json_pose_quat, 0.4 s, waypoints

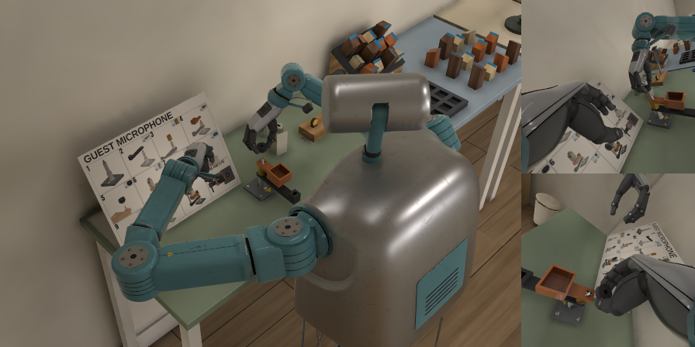R 535 -117 156, 0 -1 -100, 28 96 -1, 23, tips 15 27 124, 24 66 125, 7 65 125. L 507 98 223, 9 -45 -89, -75 56 -36, 37, tips 15 -20 125, 24 -73 125, 6 -73 125. Base. Camera -507 873 1379, 53 -50 -68, -69 -72 0
{"right": {"position": [0.535, -0.117, 0.156], "rotation": [0.000, 0.142, 0.990, -0.004], "gripper": 0.023, "thumb": [0.015, 0.027, 0.124], "index": [0.024, 0.066, 0.125], "middle": [0.007, 0.065, 0.125]}, "left": {"position": [0.507, 0.098, 0.223], "rotation": [0.054, 0.412, -0.880, 0.228], "gripper": 0.037, "thumb": [0.015, -0.020, 0.125], "index": [0.024, -0.073, 0.125], "middle": [0.006, -0.073, 0.125]}, "base": [0.000, 0.000, 0.000]}

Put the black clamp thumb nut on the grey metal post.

{"right": {"position": [0.525, -0.112, 0.140], "rotation": [-0.006, 0.132, 0.991, -0.003], "gripper": 0.008, "thumb": [0.016, 0.042, 0.120], "index": [0.022, 0.058, 0.123], "middle": [0.007, 0.058, 0.123]}, "left": {"index": [0.023, -0.072, 0.125]}}
